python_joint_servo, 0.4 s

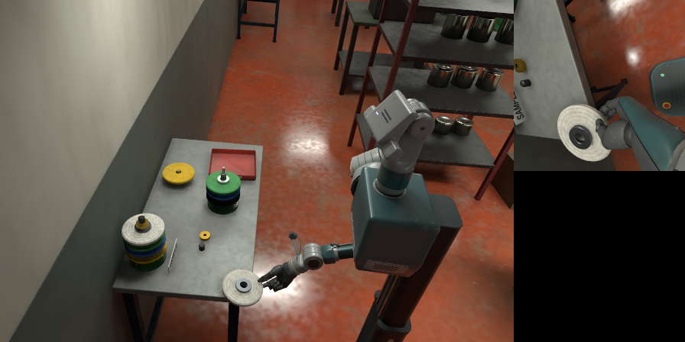R joints -37 3 -6 110 6 -29 140, 342 -103 28, 85 48 -20, 0 -39 -92, 7, tips 21 61 113, 21 86 126, 3 80 127, -10 40 66, -21 39 60. Torso joints 855. Base. Camera 321 766 1246, 6 -78 -63, -99 -12 6
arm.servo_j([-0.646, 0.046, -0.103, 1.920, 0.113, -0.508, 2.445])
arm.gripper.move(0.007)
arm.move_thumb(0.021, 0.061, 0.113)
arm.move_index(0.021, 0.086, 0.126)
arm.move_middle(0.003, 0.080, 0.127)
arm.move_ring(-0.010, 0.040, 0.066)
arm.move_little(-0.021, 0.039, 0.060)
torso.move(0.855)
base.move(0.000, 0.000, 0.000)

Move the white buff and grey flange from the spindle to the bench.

arm.servo_j([-0.644, 0.037, -0.100, 1.916, 0.106, -0.515, 2.446])
arm.gripper.move(0.036)
arm.move_thumb(0.014, 0.029, 0.123)
arm.move_index(0.021, 0.088, 0.124)
arm.move_little(-0.021, 0.039, 0.059)
base.move(0.000, 0.000, 0.001)
